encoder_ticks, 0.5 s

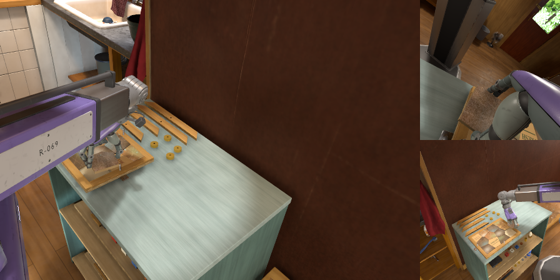R joints -44 77 127 25 -105 -137, 364 396 81, 0 -1 -100, -100 -3 0, 73, tips 15 3 122, 23 90 123, 7 92 123, -8 29 71, -17 31 64. Torso joints 696. Base. Camera 215 -376 719, 46 67 -58, 86 -50 10
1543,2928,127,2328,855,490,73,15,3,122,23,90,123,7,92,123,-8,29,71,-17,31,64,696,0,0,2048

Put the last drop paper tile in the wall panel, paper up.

1486,2917,150,2311,849,444,58,15,6,122,23,86,123,7,91,123,-8,29,71,-17,31,64,696,0,0,2048
